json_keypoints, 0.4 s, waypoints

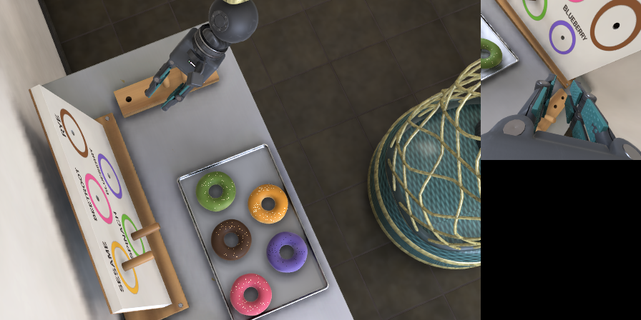R 837 -247 191, 66 11 -74, 53 -77 36, 28. Camera 843 234 1428, -8 -24 -97, -95 32 0
{"arm": {"points": [758.0, -260.9, 280.3, 824.5, -228.8, 182.7, 850.3, -266.0, 200.0]}}

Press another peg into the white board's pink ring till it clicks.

{"arm": {"points": [774.2, -320.8, 248.8, 835.9, -283.6, 149.8, 849.0, -330.2, 152.4]}}
